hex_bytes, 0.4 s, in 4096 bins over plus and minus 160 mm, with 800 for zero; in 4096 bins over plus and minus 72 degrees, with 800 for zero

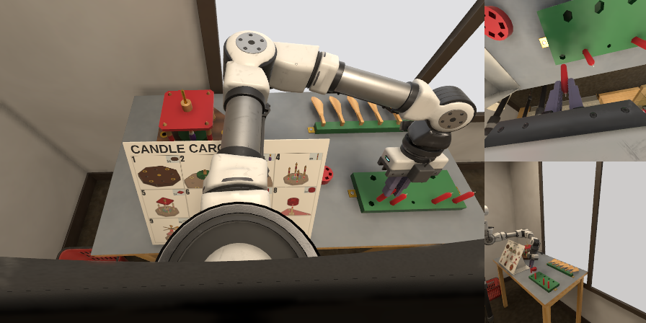R 366 526 222, 1 95 -30, 100 0 3, 13. Base. Head -2 60. Camera 653, 0 87 50, 100 0 0

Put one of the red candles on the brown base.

66061E3597C97FA761FFE800800800800800
